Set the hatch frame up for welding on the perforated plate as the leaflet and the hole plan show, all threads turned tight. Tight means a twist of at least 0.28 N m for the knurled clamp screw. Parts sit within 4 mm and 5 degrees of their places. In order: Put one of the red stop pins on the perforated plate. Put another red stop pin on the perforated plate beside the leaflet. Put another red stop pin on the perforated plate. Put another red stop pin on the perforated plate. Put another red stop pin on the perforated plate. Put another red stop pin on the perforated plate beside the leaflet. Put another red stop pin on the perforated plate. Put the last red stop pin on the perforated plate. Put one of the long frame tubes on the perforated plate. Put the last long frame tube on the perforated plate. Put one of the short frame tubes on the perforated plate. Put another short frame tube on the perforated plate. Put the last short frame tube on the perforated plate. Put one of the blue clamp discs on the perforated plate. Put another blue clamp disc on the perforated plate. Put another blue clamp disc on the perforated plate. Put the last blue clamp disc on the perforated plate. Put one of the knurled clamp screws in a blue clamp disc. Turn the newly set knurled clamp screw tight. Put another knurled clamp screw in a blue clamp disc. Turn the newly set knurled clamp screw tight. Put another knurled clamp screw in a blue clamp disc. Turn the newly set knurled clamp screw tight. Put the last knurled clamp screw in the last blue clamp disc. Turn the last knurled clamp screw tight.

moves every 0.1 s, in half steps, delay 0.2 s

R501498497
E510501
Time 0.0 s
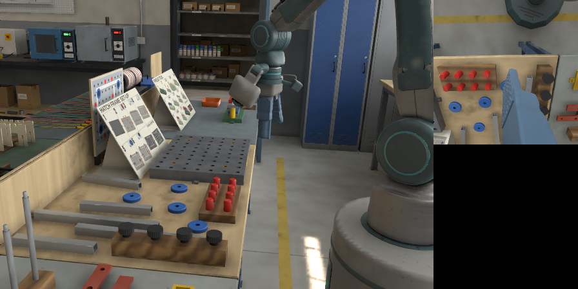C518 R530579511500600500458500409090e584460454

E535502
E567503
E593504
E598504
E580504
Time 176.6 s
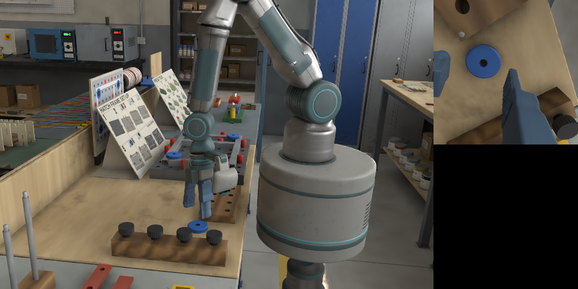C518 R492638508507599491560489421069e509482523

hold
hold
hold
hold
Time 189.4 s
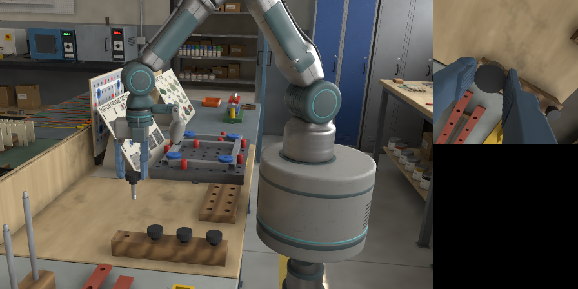C518 R451605507500600499599500513039e516475530

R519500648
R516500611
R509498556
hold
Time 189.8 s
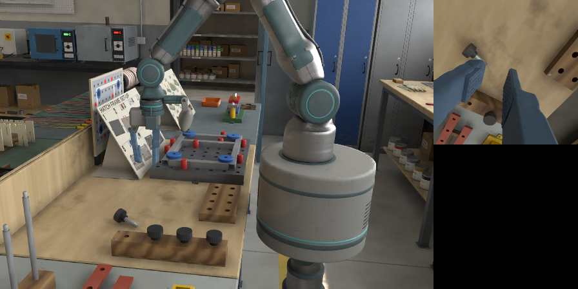C518 R454605535500600499599500513029e519472543

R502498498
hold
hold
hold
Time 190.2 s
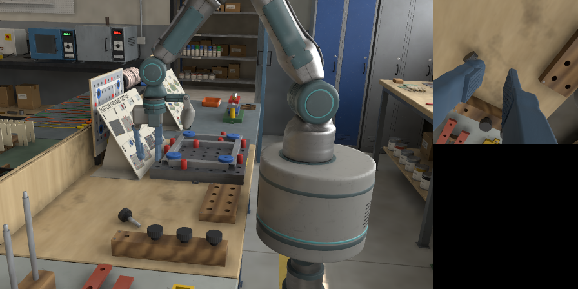C518 R454605536500600500599500513029e519472543

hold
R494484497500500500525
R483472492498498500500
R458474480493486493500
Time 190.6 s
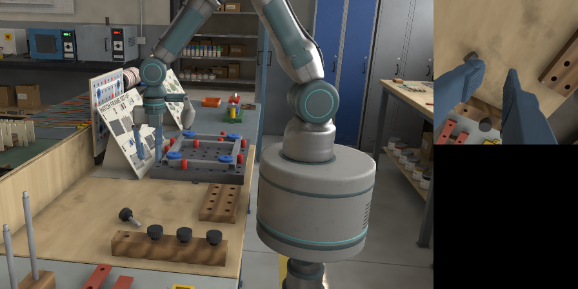C518 R453605536500600500599500513029e519472543

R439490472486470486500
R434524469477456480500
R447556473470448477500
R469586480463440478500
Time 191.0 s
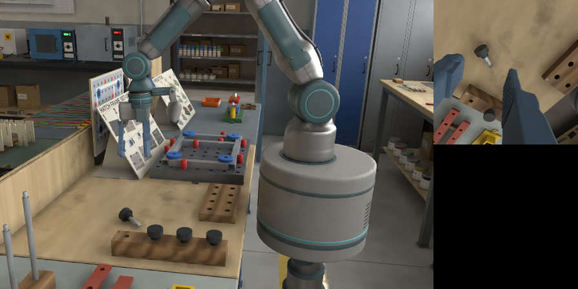C518 R443603531509599492595494531054e509478543

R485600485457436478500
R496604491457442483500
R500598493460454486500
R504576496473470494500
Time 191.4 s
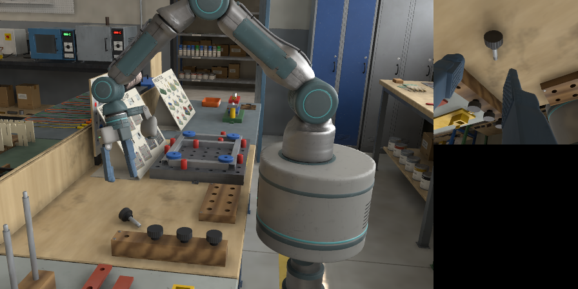C518 R437622527532592475573493568054e488499546

R504554499484486498500
R506524501496496501500
R504508502
hold
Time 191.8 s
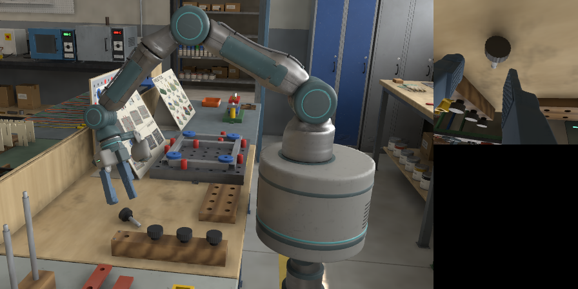C518 R438635527539586468562501578054e480511548

hold
R501514502
R501530502
R501546502
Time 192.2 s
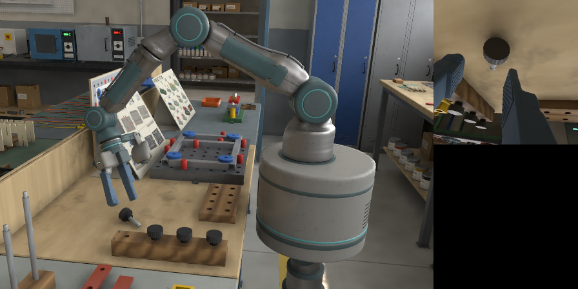C518 R438635527539587469562501578054e479511548

R501548502
R502542499
R500530497500502500500
R500514497
